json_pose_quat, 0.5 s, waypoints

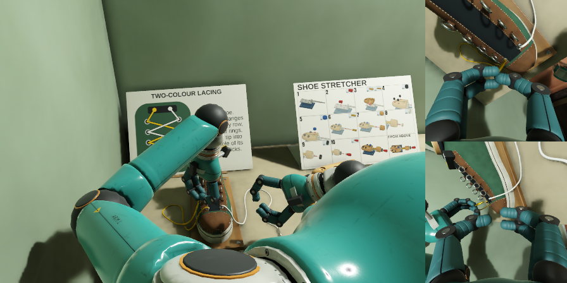R 425 -82 112, 69 52 -50, -45 -24 -86, 13, tips 0 -15 130, 12 14 130, -12 14 130. L 523 20 112, 25 6 -97, -94 -23 -25, 0, tips 0 7 129, 12 -3 130, -12 -2 130. Base. Camera -125 320 613, 79 -42 -44, -49 -87 -5
{"right": {"position": [0.425, -0.082, 0.112], "rotation": [0.454, -0.760, 0.417, -0.207], "gripper": 0.013, "thumb": [0.000, -0.015, 0.130], "index": [0.012, 0.014, 0.130], "middle": [-0.012, 0.014, 0.130]}, "left": {"position": [0.523, 0.020, 0.112], "rotation": [0.099, -0.781, 0.611, -0.080], "gripper": 0.000, "thumb": [0.000, 0.007, 0.129], "index": [0.012, -0.003, 0.130], "middle": [-0.012, -0.002, 0.130]}, "base": [0.000, 0.000, 0.000]}

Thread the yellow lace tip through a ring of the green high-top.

{"left": {"position": [0.524, 0.000, 0.094], "rotation": [0.107, -0.802, 0.582, -0.082], "thumb": [0.000, 0.003, 0.126], "index": [0.012, 0.000, 0.128], "middle": [-0.012, 0.001, 0.128]}}
